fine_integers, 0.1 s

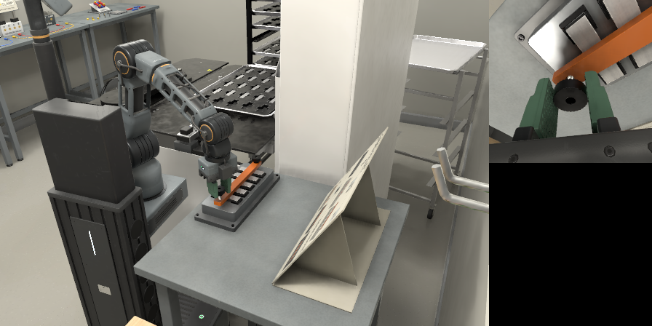R -64 -358 1000, -1 1 -100, 83 -55 -1, 31. Base. Camera -981 -821 1660, 80 34 -49, 37 -93 -3
-6356,-35756,99971,-27574,-14839,9,3066,0,0,0

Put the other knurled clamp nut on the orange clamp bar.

-6317,-35749,99715,-27571,-14840,-10,1825,-1,-2,-2
